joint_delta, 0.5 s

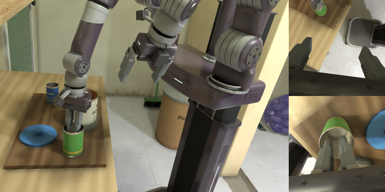R joints -20 52 16 89 0 21 149, 459 -44 128, 1 0 -100, 78 -62 1, 18. L joints 3 -2 15 130 35 40 57, 334 121 374, 8 -37 -93, -100 1 -9, 94. Torso joints 824. Base. Camera 667 661 632, -50 -75 -45, -86 48 15

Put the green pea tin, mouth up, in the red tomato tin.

R500516502488500495500521 B500500500
